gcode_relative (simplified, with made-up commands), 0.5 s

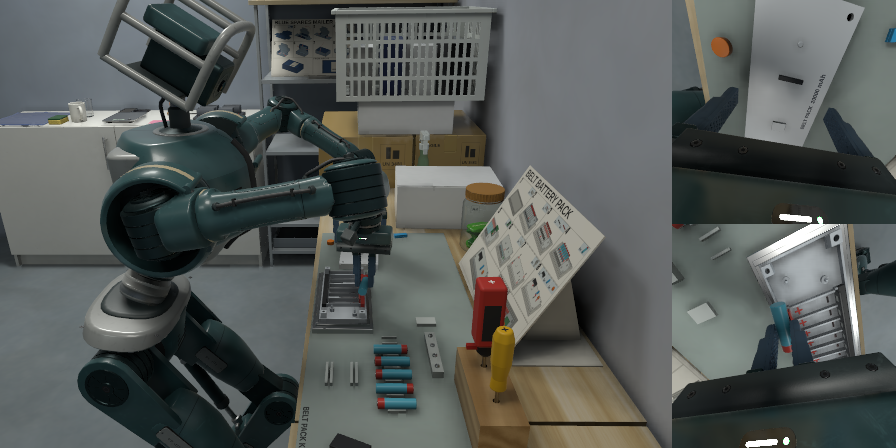R 374 33 83, 0 -2 -100, -99 15 0, 17. L 366 334 47, 0 0 -100, 100 -5 0, 110. Base. Camera 355 -1007 643, -4 92 -38, 100 3 -1

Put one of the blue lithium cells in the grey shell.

T1 G91 G1 X-28.9 Y68.8 Z-0.4 A0.9 B0.1 C-52.6 S10.7
